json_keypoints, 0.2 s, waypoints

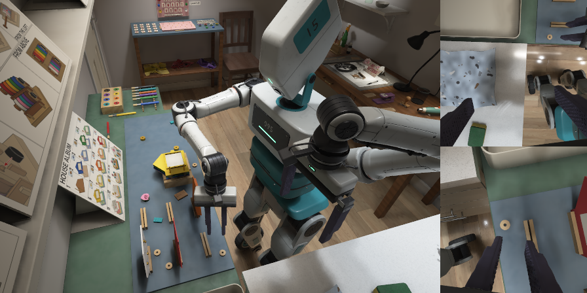R 398 124 104, 7 22 -97, 87 -49 -5, 36. L 287 334 403, 0 0 -100, 0 -100 0, 128. Base. Camera 634 570 912, -36 -67 -65, -89 45 3
{"right": {"points": [389.8, 97.3, 220.3, 373.5, 137.6, 105.0, 422.5, 110.3, 102.2]}, "left": {"points": [286.9, 333.8, 523.1, 286.9, 260.0, 403.0, 286.9, 408.0, 403.3]}, "base": [0.0, 0.0, 0.000]}

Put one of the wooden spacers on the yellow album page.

{"right": {"points": [384.9, 131.5, 185.5, 367.6, 165.1, 68.2, 418.0, 140.3, 67.2]}, "left": {"points": [286.8, 334.1, 523.1, 286.9, 260.1, 403.1, 286.8, 408.1, 403.1]}}
